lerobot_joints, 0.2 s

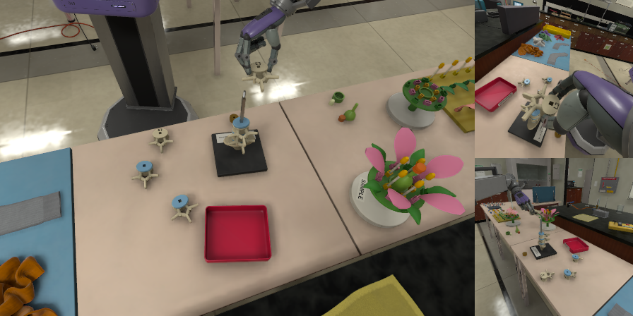R joints -64 95 236 -41 -110 141, 482 551 1092, 40 8 -91, 19 -98 0, 38, tips 15 18 122, 23 71 123, 6 71 123, -8 28 65, -16 31 56. Torso joints 705. Base. Camera 1023 482 1551, -51 4 -86, -1 100 6
{"j1.pos": -63.6, "j2.pos": 95.3, "j3.pos": 236.0, "j4.pos": -41.5, "j5.pos": -110.0, "j6.pos": 141.3, "grip.pos": 41, "thumb_x.pos": 15.4, "thumb_y.pos": 18.0, "thumb_z.pos": 121.7, "index_x.pos": 23.4, "index_y.pos": 71.2, "index_z.pos": 122.9, "middle_x.pos": 6.1, "middle_y.pos": 70.6, "middle_z.pos": 122.7, "ring_x.pos": -8.0, "ring_y.pos": 28.5, "ring_z.pos": 65.3, "little_x.pos": -16.3, "little_y.pos": 30.6, "little_z.pos": 56.2, "t1.pos": 704.6, "forward.pos": 0.0, "left.pos": 0.0, "turn_left.pos": 0.0}

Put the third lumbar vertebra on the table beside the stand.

{"j1.pos": -67.0, "j2.pos": 91.7, "j3.pos": 237.9, "j4.pos": -39.7, "j5.pos": -109.5, "j6.pos": 146.6, "grip.pos": 25, "thumb_x.pos": 16.0, "thumb_y.pos": 36.3, "thumb_z.pos": 116.9, "index_x.pos": 22.3, "index_y.pos": 61.5, "index_z.pos": 121.7, "middle_x.pos": 6.0, "middle_y.pos": 61.3, "middle_z.pos": 120.0, "ring_x.pos": -8.1, "ring_y.pos": 28.6, "ring_z.pos": 63.7, "little_x.pos": -15.9, "little_y.pos": 30.6, "little_z.pos": 56.9, "t1.pos": 704.6, "forward.pos": 0.1, "left.pos": 0.0, "turn_left.pos": 0.0}
